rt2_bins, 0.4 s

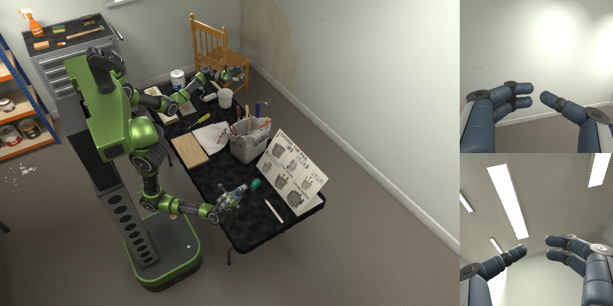R 297 -491 578, -12 -30 95, -98 -9 -15, 26, tips 0 -22 129, 12 21 131, -12 21 131. L 842 308 430, 96 -26 7, -26 -97 -5, 9, tips 0 14 129, 12 -12 130, -12 -13 131. Base. Camera -23 -1033 1565, 32 56 -77, 87 -50 -1

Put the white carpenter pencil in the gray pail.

0 143 99 85 183 137 143 203 128 128 128 128 128 128 128 128 128 129 137 127 125 134 130 237 128 128 128 128 128 128 128 128 128 128 128 128
